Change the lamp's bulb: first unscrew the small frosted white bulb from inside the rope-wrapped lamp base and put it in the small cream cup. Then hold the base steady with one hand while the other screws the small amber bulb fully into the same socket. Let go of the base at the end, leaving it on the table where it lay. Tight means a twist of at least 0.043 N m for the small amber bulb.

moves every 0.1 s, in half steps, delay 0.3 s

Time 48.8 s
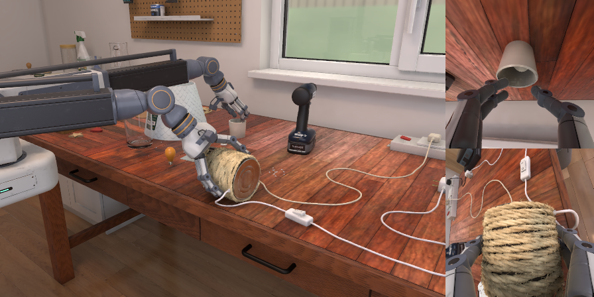C519 R505590457568573505444556440110t500437646i512564647m488565648e439545446 L514587590547579539436500577036t500527646i512474647m488474647e466540549

L488444484488482497500t500504500
L475432469478466495500
L465444456469448491500
L462466448463436490500
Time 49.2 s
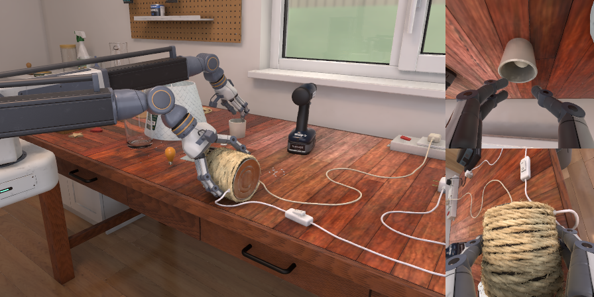C519 R505590457568573505444556440110t500437646i512564647m488565648e439545446 L513583590546580539434501575039t500529646i512472647m488472647e466537549

L461486445459432488500
L460498447459432488500
L462500448459432488500
L463500446459430488500
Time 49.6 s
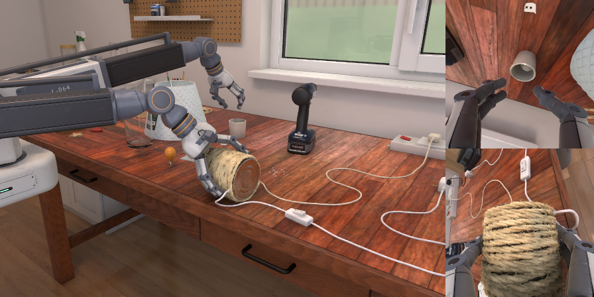C519 R505590457568573505444556440110t500437646i512564647m488565648e439545446 L505574579536586535410524535043t500531646i512470647m488471647e464525541

L463502446459430488500
L461502445458430490500
L461502445460430491500
L459500444463428494500
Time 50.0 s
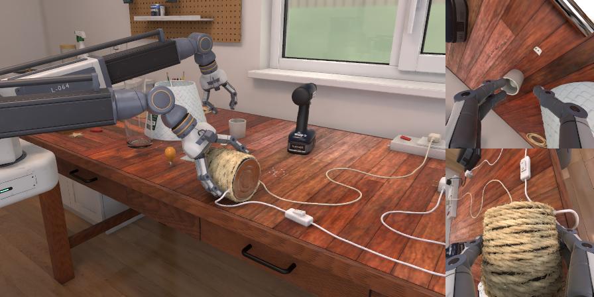C519 R505590457568573505444556440110t500437646i512564647m488565648e439545446 L498574569530592527407535487043t500531646i512470647m488471647e461523537

L459502444464426497500
L459502444465426500500
L458502442469426501500
L458502442470426504500
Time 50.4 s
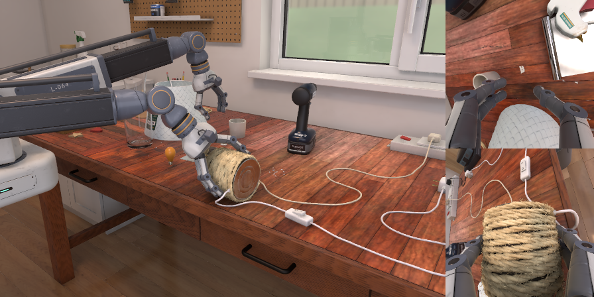C519 R505590457568573505444556440110t500437646i512564647m488565648e439545446 L490576557526595515430529434043t500531646i512470647m488471647e456522533

L456502441470424508500
L456502441470424513500
L457502439472426514500
L457504439472426514500
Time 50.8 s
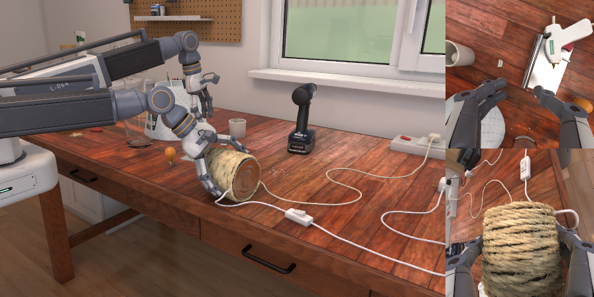C519 R505590457568573505444556440110t500437646i512564647m488565648e439545446 L482577545520598505475510404043t500531646i512470647m488471647e451522527

L451510434472426514500
L446514430472426514500
L442520428475434513500
L444524433478446510500
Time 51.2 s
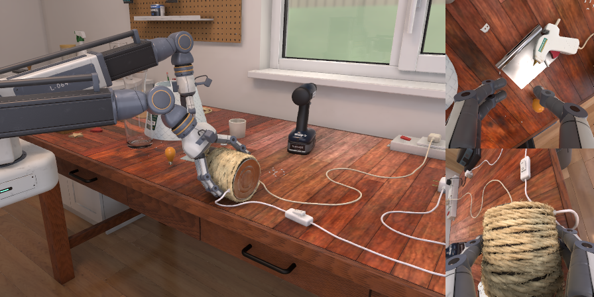C519 R505590457568573505444556440110t500437646i512564647m488565648e439545446 L473578532512599493529490405043t500531646i512470647m488471647e447523522

L456522447486464507500
L472514465491480505500
L486506483
L495500496497498501500
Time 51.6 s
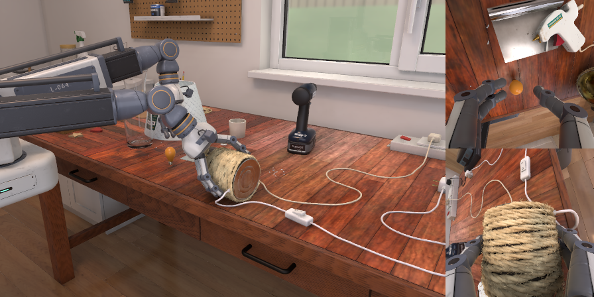C519 R505590457568573505444556440110t500437646i512564647m488565648e439545446 L462583517510598481568479430043t500531646i512470647m488471647e437528515

hold
hold
L498502499
L496508498
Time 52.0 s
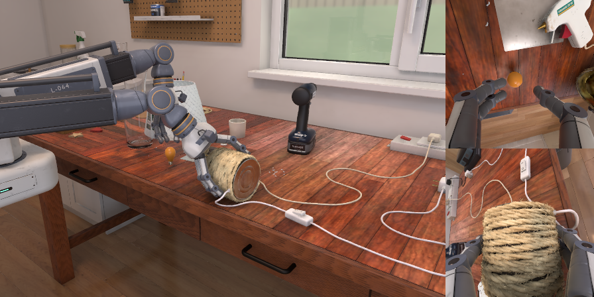C519 R505590457568573505444556440110t500437646i512564647m488565648e439545446 L459585514510597478572478434043t500531646i512470647m488471647e433530512

L496518498502500501500
L496524498
L496526498
L496526498
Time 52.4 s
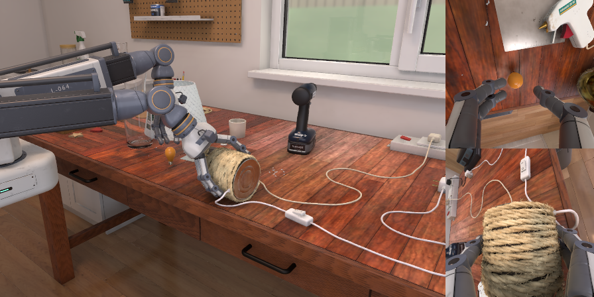C519 R505590457568573505444556440110t500437646i512564647m488565648e439545446 L459586514510597478572478434043t500531646i512470647m488471647e433531512

L498524499
L500522500
L498516499
L498510499
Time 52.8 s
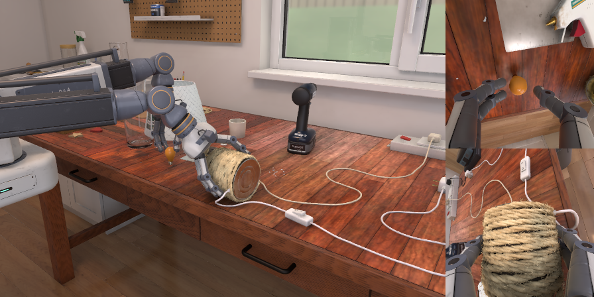C519 R505590457568573505444556440110t500437646i512564647m488565648e439545446 L459593514509597479572479434043t500531646i512470647m488471647e433536511

hold
hold
Lt500495500i500505500m500505500
Lt500494500i500506500m500506500
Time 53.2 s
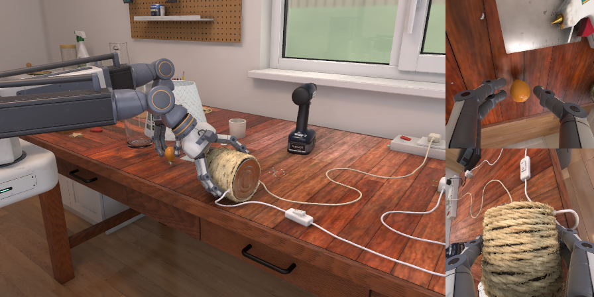C519 R505590457568573505444556440110t500437646i512564647m488565648e439545446 L459596514509597479572479434043t500531646i512470647m488471647e433539511

Lt500494500i500506500m500506500
Lt500494500i500506500m500506500
Lt500494500i500506500m500506500
Lt500494500i500506500m500506500
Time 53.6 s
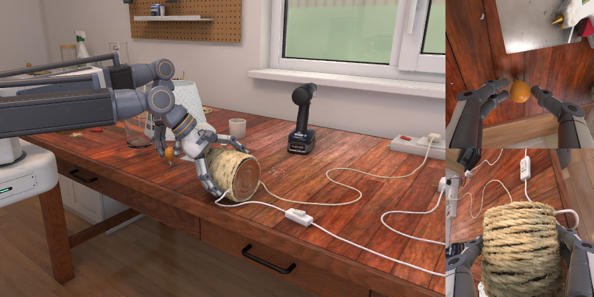C519 R505590457568573505444556440110t500437646i512564647m488565648e439545446 L459596514509597479572479434033t500526646i512475647m488476647e433539511

Lt500499499i500506499m500507499
Lt500496498i500503498m500503498
Lt500492497i500504498m500505498
Lt500488496i500505498m500505498
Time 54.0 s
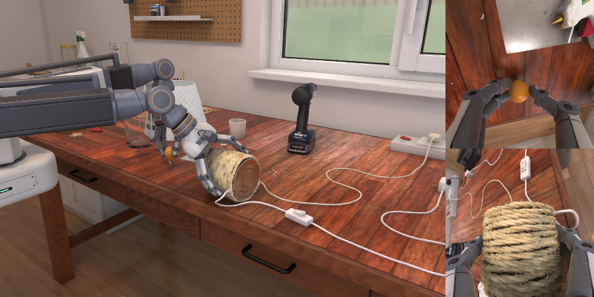C519 R505590457568573505444556440110t500437646i512564647m488565648e439545446 L459596514509597479572479434025t500522646i512480647m488481648e433539511

Lm500506498
Lt500491497i500506498m500507498
Li500507498
hold
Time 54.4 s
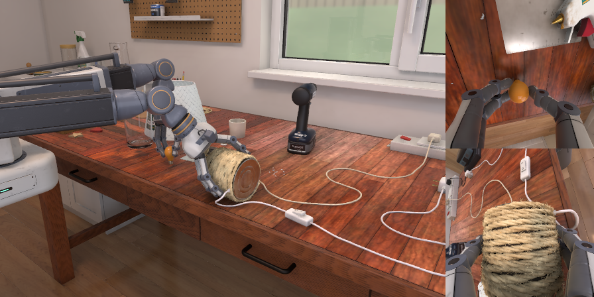C519 R505590457568573505444556440110t500437646i512564647m488565648e439545446 L459596514509597479572479434022t500520645i512480646m488481647e433539511

hold
Lt500496499i500503499m500504499
Lt500501500i500501500m500501500
Lt500502500i500498500m500498500
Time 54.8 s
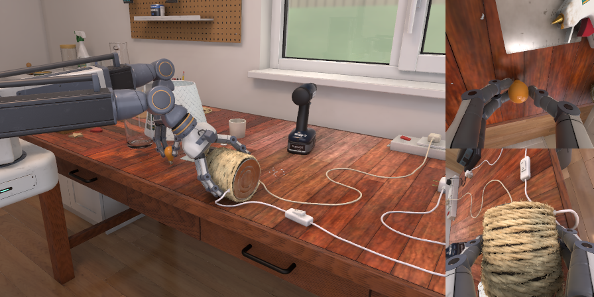C519 R505590457568573505444556440110t500437646i512564647m488565648e439545446 L459596514509597479572479434022t500520645i512480646m488481647e433539511

Lt500502500i500497500m500497500
Lt500503500i500496500m500496500
Lt500506500i500494500m500493500
hold
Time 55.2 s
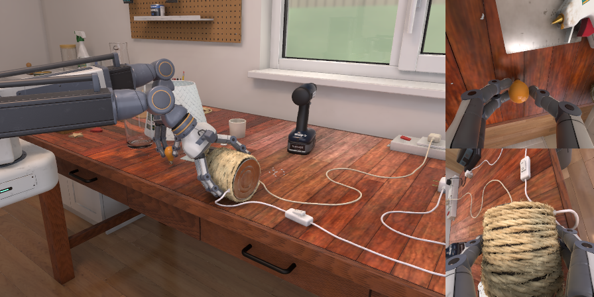C519 R505590457568573505444556440110t500437646i512564647m488565648e439545446 L459596514509597479572479434026t500522645i512479647m488479647e433539511

Li500496500
hold
Lt500501500
L498496499
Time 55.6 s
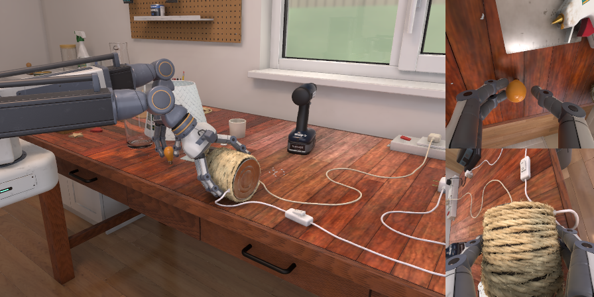C519 R505590457568573505444556440110t500437646i512564647m488565648e439545446 L459596514509597479572479434037t500528645i512473647m488473647e433539511

L497494501
L499492502t500495500i500505500m500506500
hold
Li500505500m500506500
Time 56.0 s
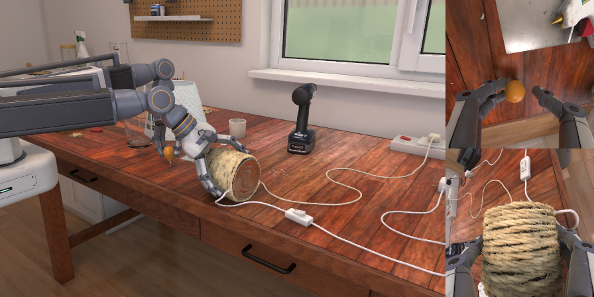C519 R505590457568573505444556440110t500437646i512564647m488565648e439545446 L459596514509597479572479434040t500529645i512472647m488472647e433539511

Lt500495500i500505500m500506499
Li500505500m500506500
Lt500495500i500505500m500506500
Lt500498499i500501499m500501499
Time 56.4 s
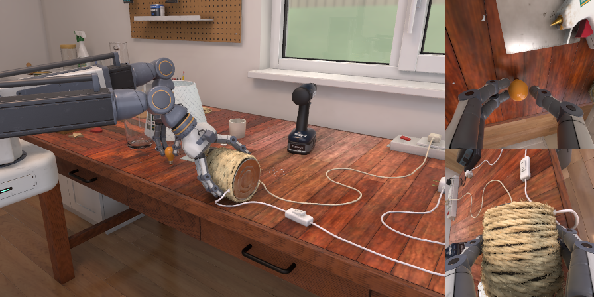C519 R505590457568573505444556440110t500437646i512564647m488565648e439545446 L459595514509597479572479434029t500524645i512477647m488478647e433538512

Lt500495498i500503498m500503498
Lt500491497i500505498m500505498
Li500506498m500506498
hold
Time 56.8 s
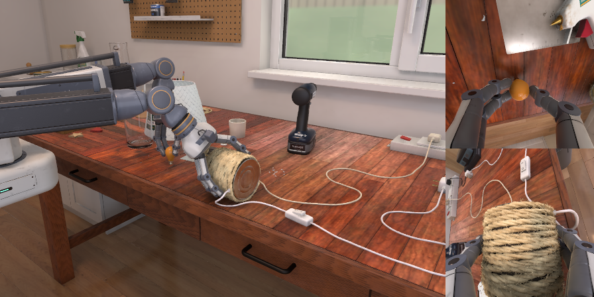C519 R505590457568573505444556440110t500437646i512564647m488565648e439545446 L459595514509597479572479434025t500523646i512479647m488481647e433538512

Li500507498m500507498
hold
hold
L498492499
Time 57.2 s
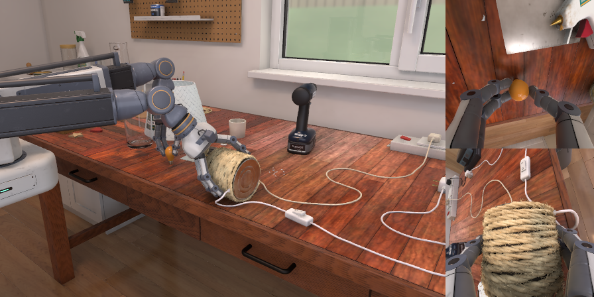C519 R505590457568573505444556440110t500437646i512564647m488565648e439545446 L459595514509597479572479434024t500521645i512479646m488481646e433539512

L498486499
L498476499
L498470499
L498472499
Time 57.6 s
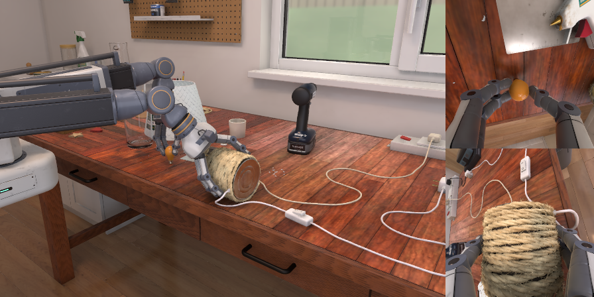C519 R505590457568573505444556440110t500437646i512564647m488565648e439545446 L459595514510597479572479434024t500521645i512480646m488481646e433538512

L498480499
hold
hold
hold
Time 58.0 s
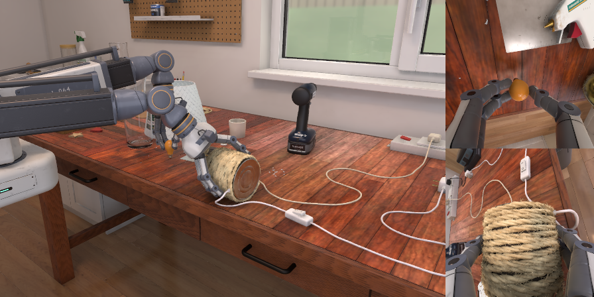C519 R505590457568573505444556440110t500437646i512564647m488565648e439545446 L459590514510597479572479434024t500521645i512480646m488481646e433534512

L498496499t500490498i500506500m500503500
Lt500476499i500507503m500505502
Lt500458496i500510507m500507507
Lt500448488i500511507m500507508
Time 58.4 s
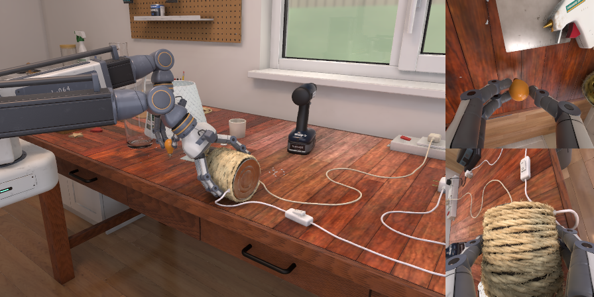C519 R505590457568573505444556440110t500437646i512564647m488565648e439545446 L459589514509597479572479434024t500521645i512479646m488481647e433534512

Lt500448480i500515503m500516503
Li500520500m500523500
Lt500462479i500526499m500530498
Lt500462478i500531499
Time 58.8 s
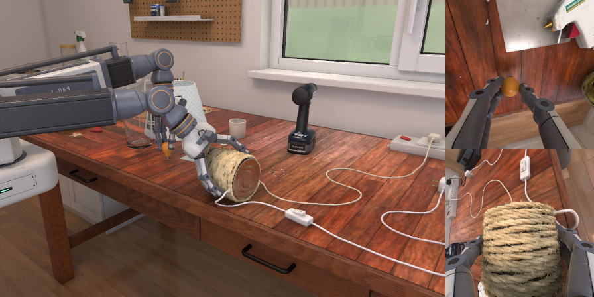C519 R505590457568573505444556440110t500437646i512564647m488565648e439545446 L459589514510597479572479434022t500502653i512462657m488464657e433534512

Lt500460475i500536499m500540497
L503496493497498497500t500459473i500542498m500545495
L510492483491498491500t500457469i500547497m500550494
L522486466478496481500t500455466i500550496m500554493
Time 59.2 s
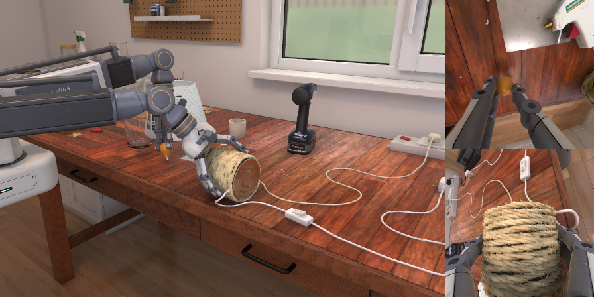C519 R505590457568573505444556440110t500437646i512564647m488565648e439545446 L459589514510597479572479434021t500492650i512453657m488455657e433534512

L536480448465494471500t500453464i500554494m500557491
L547474435455492464500i500557492m500561489
L552472427450492460500t500452463i500561490m500564487
L552474427448492459500t500452462i500564488m500567485
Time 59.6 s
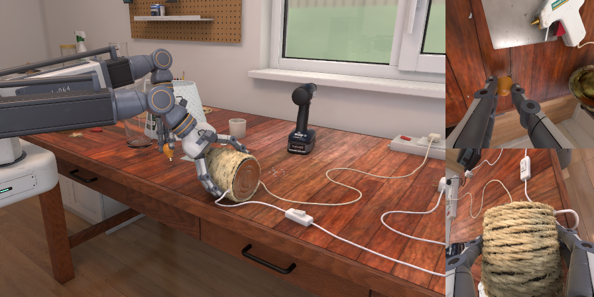C519 R505590457568573505444556440110t500437646i512564647m488565648e439545446 L464587507522591465570461441020t500492650i512454657m488456657e431535513

L548478432452492461500t500451460i500568486m500570482
L541484442456492465500i500569485m500572480
L535492450462492468500t500449458i500569484m500573479
L529502460466492469500i500569483m500572478
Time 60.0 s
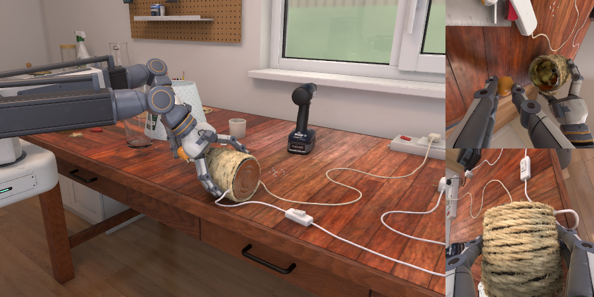C519 R505590457568573505444556440110t500437646i512564647m488565648e439545446 L475582494544569442559429461020t500493650i512455657m488457657e428541513

L526510466468490473500t500447456i500568483
L525516469468490473500m500571478
L522520470471490472500t500446454
L520522474471490472500t500446455
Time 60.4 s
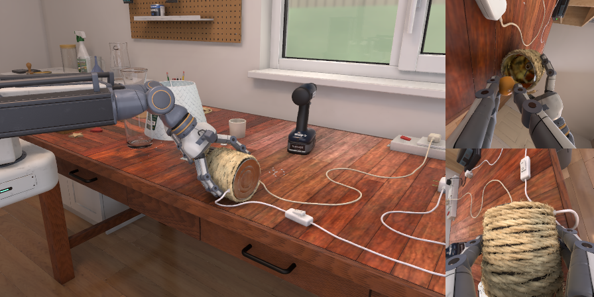C519 R505590457568573505444556440110t500437646i512564647m488565648e439545446 L482581484560540431542410485020t500496651i512458657m488460657e426553511

L520522474472492474500t500445453
L519518478477492479500
L512512483485494485500
L504506491491496491500
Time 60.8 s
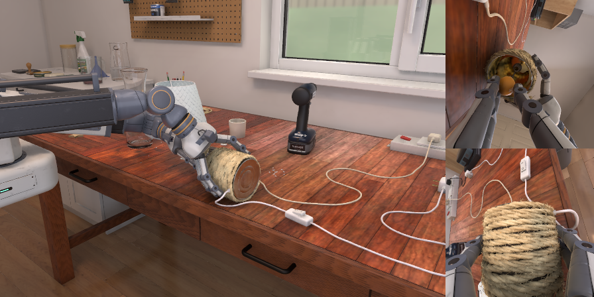C519 R505590457568573505444556440110t500437646i512564647m488565648e439545446 L488585478570512430524403508020t500496651i512458657m488460658e425569507

hold
Lt500445454
Lt500445452
Lt500445453
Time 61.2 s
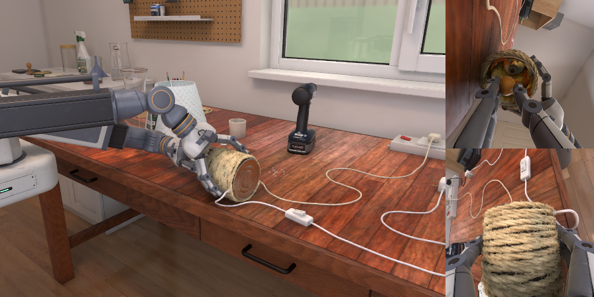C519 R505590457568573505444556440110t500437646i512564647m488565648e439545446 L491588475573497432514403518020t500496651i512458657m488460658e426580503

hold
hold
L507496494502502501500
L514494489504504502500t500445454
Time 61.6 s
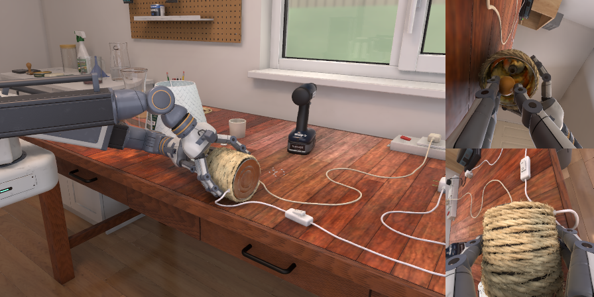C519 R505590457568573505444556440110t500437646i512564647m488565648e439545446 L490588475573497432514403518020t500496651i512458657m488460658e426580503

L523494484503504503500t500445452
L526494481505504504500t500445453
L524496480503504503500
L519496482
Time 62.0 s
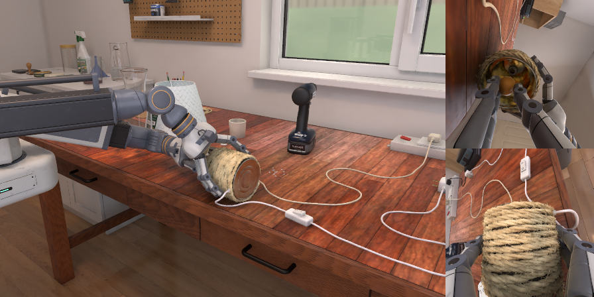C519 R505590457568573505444556440110t500437646i512564647m488565648e439545446 L493588473572500430515403516020t500496651i512458657m488460658e430579503

L516496483
L514496484502500501500t500445454
L510496487t500445452
L509496489t500445453
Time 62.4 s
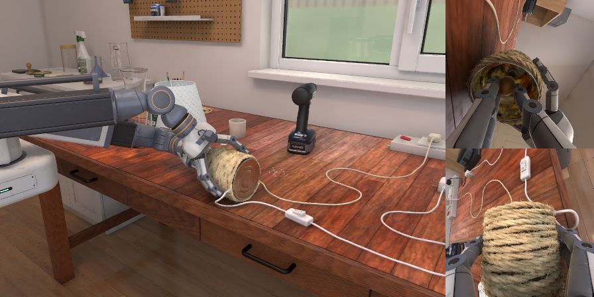C519 R505590457568573505444556440110t500437646i512564647m488565648e439545446 L498587470570502429517403515020t500496651i512458657m488460658e434578501

L509498491
L506498492
L505498494
L504496495t500445454
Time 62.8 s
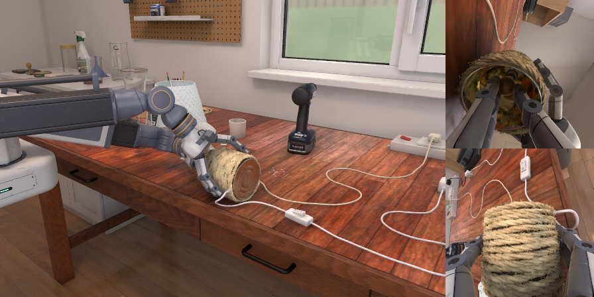C519 R505590457568573505444556440110t500437646i512564647m488565648e439545446 L500587467570503429518403514020t500496651i512458657m488460658e436578499

L502496496t500444452
Lt500445453
hold
hold
